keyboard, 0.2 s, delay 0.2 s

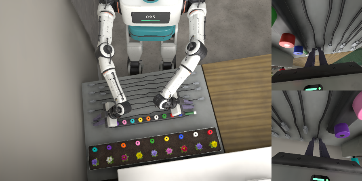R -312 1264 266, -70 70 -12, 16 0 -99, 20. L 234 1264 357, 70 71 12, -17 0 99, 15. Base. Camera 2081, -6 94 34, 100 6 0

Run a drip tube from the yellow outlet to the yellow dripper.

R> r4 e1 l1 x20 L> r4 x15
